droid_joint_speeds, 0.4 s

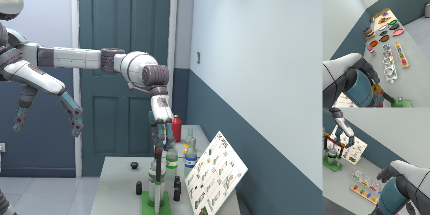R joints -1 65 59 129 79 -97 17, 432 -542 445, 0 0 -100, 100 0 0, 119, tips 21 -14 152, 30 130 154, 6 130 155. L joints 107 12 -90 81 90 -53 -3, 730 -239 293, 0 0 -100, -32 95 0, 30, tips 22 -33 153, 30 -83 154, 6 -84 154. Torso joints 510. Base. Camera 658 -1318 702, 7 97 -25, 100 -6 4

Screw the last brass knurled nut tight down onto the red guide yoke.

[0.00, 0.00, 0.01, 0.00, 0.00, 0.00, 0.00, 0.00, 0.000, 0.000, 0.000, 0.000, 0.000, 0.000, 0.000, 0.000, 0.000, -0.05, -0.05, 0.06, 0.28, -1.10, -0.47, 1.88, 0.73, 0.000, 0.000, 0.000, 0.000, -0.006, 0.000, 0.000, 0.000, 0.000, 0.000, 0.000, 0.000, 0.000]
